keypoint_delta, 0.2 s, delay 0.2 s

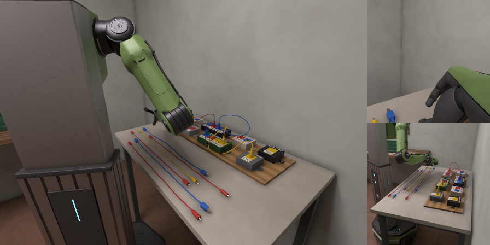R -182 366 992, -45 78 44, 28 -34 90, 13, tips 15 27 125, 15 66 125, 6 44 74, -10 40 66. Base. Camera 1258, -1 36 93, 100 2 0

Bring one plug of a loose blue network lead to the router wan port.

R501528500499500500498500500t500500500i500500500m500499500r500500500 B500500500
